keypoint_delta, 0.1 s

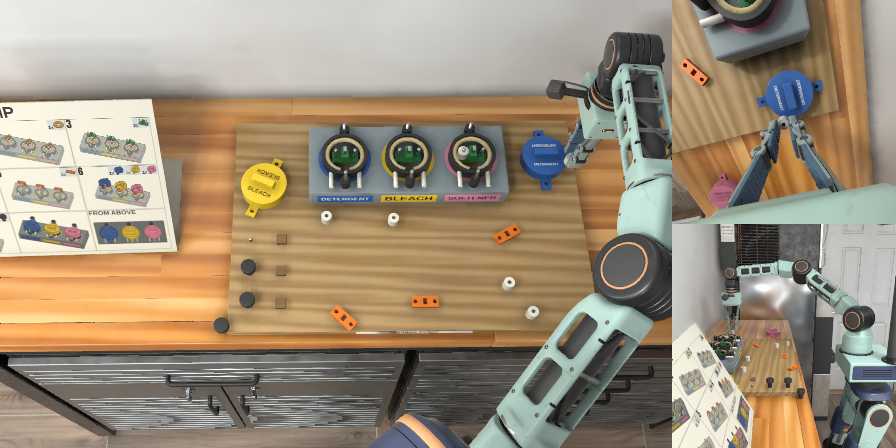R 441 1155 671, 1 100 0, 0 0 100, 17. Base. Camera 1239, 1 91 42, 100 -1 0

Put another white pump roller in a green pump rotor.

R452481500500500509500500491
